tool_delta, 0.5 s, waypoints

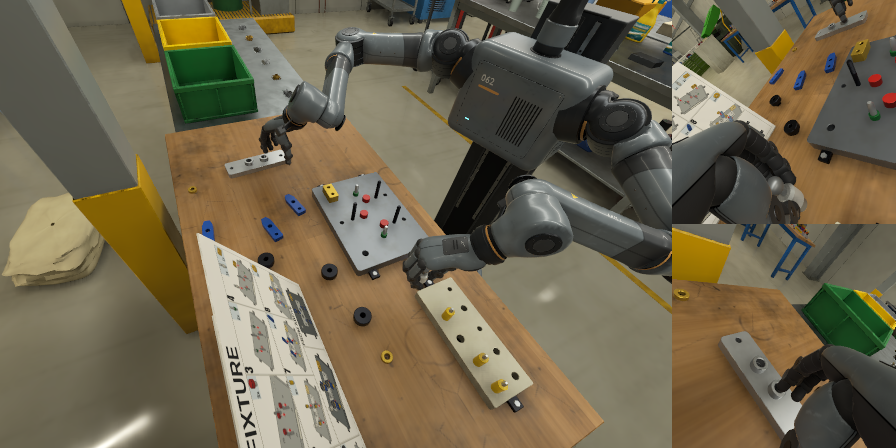R -133 552 727, 0 100 -1, -77 0 63, 68, tips 17 4 124, 27 89 125, 6 89 125, -16 89 121. L 214 506 310, 0 100 0, 99 0 -16, 13, tips 16 -33 123, 25 -64 125, 6 -62 125, -14 -58 121. Base. Camera 626, 5 76 64, 100 -7 0

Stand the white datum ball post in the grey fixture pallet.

R502556510500500538499t500500500i500500500m500500500r500500500 L576406510501500500487t503482494i499511497m500507497r499499500 B500500500
